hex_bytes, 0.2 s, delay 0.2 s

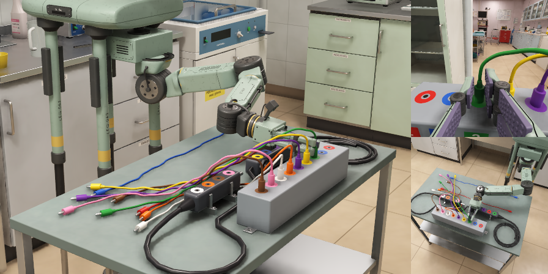R 277 608 1659, 84 11 -53, -53 -3 -85, 16. Base. Camera 1576, 0 33 94, 100 -1 0

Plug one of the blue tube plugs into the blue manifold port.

800800800800800800C99800800800
